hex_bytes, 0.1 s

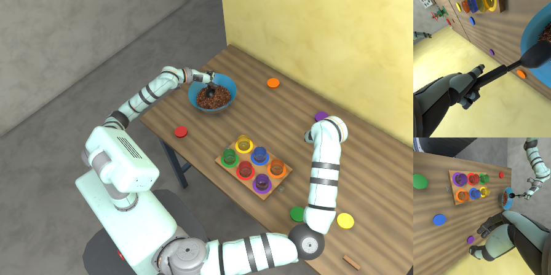R 247 964 578, 60 77 24, -74 41 52, 26, tips 13 20 104, 17 59 105, 4 59 105. L -110 1045 1010, 51 29 81, -83 -8 55, 0, tips 55 -81 66, 19 -34 51, 4 -36 46. Base. Camera 1292, -11 83 54, 99 13 0

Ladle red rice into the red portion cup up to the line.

800800800800800800AD88008008008008008008008008007D69488E4743846797FFF800800800800800800800800800800800800
